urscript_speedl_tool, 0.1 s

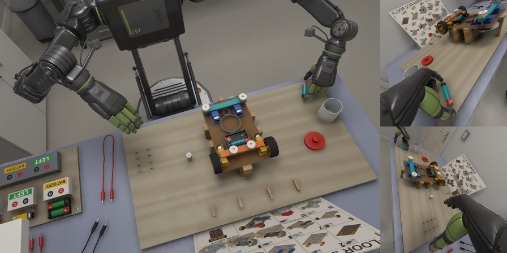R -271 652 383, 0 100 0, 86 0 -51, 96, tips 15 -12 123, 21 106 124, 4 106 125, -13 107 122, -28 104 102. L 342 850 572, -24 97 6, 22 -1 97, 54, tips 15 0 124, 15 -94 125, 7 -43 74, -10 -40 66, -22 -39 60. Base. Camera 1712, -10 89 45, 99 11 0

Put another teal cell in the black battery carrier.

speedl(in_tool([0.000, 0.000, 0.000, 0.00, 0.00, 0.00]), a=5) # right
rq_move(0) # right
set_thumb([0.000, 0.000, 0.000]) # right
set_index([0.000, 0.000, 0.000]) # right
set_middle([0.000, 0.000, 0.000]) # right
set_ring([0.000, 0.000, 0.000]) # right
set_little([0.000, 0.000, 0.000]) # right
speedl(in_tool([0.000, 0.000, 0.000, 0.00, 0.00, 0.00]), a=5) # left
rq_move(112) # left
set_thumb([0.000, 0.000, 0.000]) # left
set_index([0.000, 0.000, 0.000]) # left
set_middle([0.000, 0.000, 0.000]) # left
set_ring([0.000, 0.000, 0.000]) # left
set_little([0.000, 0.000, 0.000]) # left
set_base([0.000, 0.000, 0.00])
